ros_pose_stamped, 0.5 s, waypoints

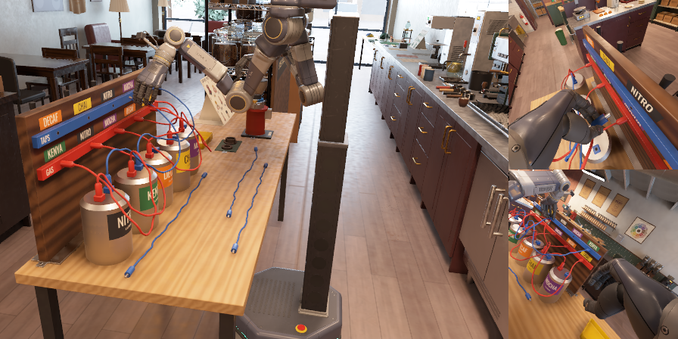R 295 -271 395, 37 31 -88, 78 41 47, 26, tips 15 26 124, 21 67 125, 4 67 125, -13 68 121, -27 70 109. L 547 269 392, 40 -14 -91, -2 -99 14, 11, tips 17 -32 125, 21 -60 127, 4 -57 126, -13 -50 122, -28 -50 109. Base. Camera -80 1625 734, 15 -92 -37, -98 -18 4
right_pose: {position: {x: 0.2949, y: -0.2708, z: 0.3949}, orientation: {x: 0.492, y: 0.835, z: 0.233, w: 0.082}}
right_gripper: {position: 0.0262}
right_thumb: {thumb_x: 0.0148, thumb_y: 0.0262, thumb_z: 0.1243}
right_index: {index_x: 0.0208, index_y: 0.0674, index_z: 0.1253}
right_middle: {middle_x: 0.0040, middle_y: 0.0673, middle_z: 0.1253}
right_ring: {ring_x: -0.0126, ring_y: 0.0682, ring_z: 0.1214}
right_little: {little_x: -0.0274, little_y: 0.0696, little_z: 0.1089}
left_pose: {position: {x: 0.5468, y: 0.2686, z: 0.3915}, orientation: {x: 0.977, y: 0.002, z: 0.202, w: 0.071}}
left_gripper: {position: 0.0108}
left_thumb: {thumb_x: 0.0171, thumb_y: -0.0324, thumb_z: 0.1255}
left_index: {index_x: 0.0211, index_y: -0.0595, index_z: 0.1269}
left_middle: {middle_x: 0.0042, middle_y: -0.0570, middle_z: 0.1265}
left_ring: {ring_x: -0.0127, ring_y: -0.0503, ring_z: 0.1218}
left_little: {little_x: -0.0277, little_y: -0.0498, little_z: 0.1093}
base: {forward: 0.0000, left: 0.0000, turn_left: 0.000}

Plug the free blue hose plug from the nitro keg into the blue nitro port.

right_pose: {position: {x: 0.2938, y: -0.2705, z: 0.3955}, orientation: {x: 0.491, y: 0.835, z: 0.233, w: 0.082}}
right_thumb: {thumb_x: 0.0153, thumb_y: 0.0258, thumb_z: 0.1245}
right_index: {index_x: 0.0210, index_y: 0.0678, index_z: 0.1256}
right_middle: {middle_x: 0.0040, middle_y: 0.0677, middle_z: 0.1253}
right_ring: {ring_x: -0.0127, ring_y: 0.0684, ring_z: 0.1211}
right_little: {little_x: -0.0282, little_y: 0.0693, little_z: 0.1096}
left_pose: {position: {x: 0.5707, y: 0.2709, z: 0.3575}, orientation: {x: 0.986, y: 0.019, z: 0.151, w: 0.072}}
left_gripper: {position: 0.0002}
left_thumb: {thumb_x: 0.0176, thumb_y: -0.0602, thumb_z: 0.1156}
left_index: {index_x: 0.0198, index_y: -0.0422, index_z: 0.1211}
left_middle: {middle_x: 0.0049, middle_y: -0.0470, middle_z: 0.1215}
left_ring: {ring_x: -0.0124, ring_y: -0.0470, ring_z: 0.1199}
left_little: {little_x: -0.0276, little_y: -0.0497, little_z: 0.1092}
base: {forward: 0.0000, left: -0.0007, turn_left: -0.001}
